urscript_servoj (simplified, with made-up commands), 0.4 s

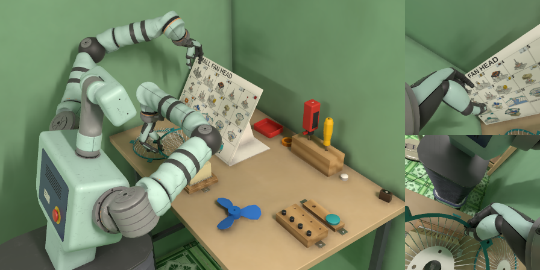R joints 118 10 -66 86 144 -120 -15, 376 133 125, 47 -24 -85, -80 29 -53, 0, tips 13 34 104, 19 42 105, 6 43 104. L joints 142 75 -101 82 -118 96 -154, 631 298 312, 0 0 -100, -94 -34 0, 28, tips 13 -11 104, 12 -68 105, 5 -37 62. Torso joints 126. Base. Camera -165 -1066 1006, 43 73 -54, 84 -54 -5
right: servoj([2.0556, 0.1677, -1.1458, 1.4937, 2.5100, -2.0869, -0.2576])
right: rq_move(255)
right: set_thumb([0.013, 0.034, 0.104])
right: set_index([0.019, 0.042, 0.105])
right: set_middle([0.006, 0.043, 0.104])
left: servoj([2.4772, 1.3014, -1.7706, 1.4398, -2.0567, 1.6769, -2.6950])
left: rq_move(165)
left: set_thumb([0.013, -0.011, 0.104])
left: set_index([0.012, -0.068, 0.105])
left: set_middle([0.005, -0.037, 0.062])
set_torso([0.126])
set_base([0.000, 0.000, 0.0000])

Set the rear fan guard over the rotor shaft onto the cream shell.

right: servoj([2.0498, 0.1616, -1.1526, 1.4950, 2.4955, -2.0828, -0.2568])
right: set_thumb([0.018, 0.063, 0.088])
right: set_index([0.016, 0.028, 0.098])
right: set_middle([0.004, 0.031, 0.097])
left: servoj([2.4774, 1.3022, -1.7707, 1.4408, -2.0569, 1.6768, -2.6947])
left: set_thumb([0.012, -0.011, 0.104])
set_base([0.000, 0.000, -0.0002])
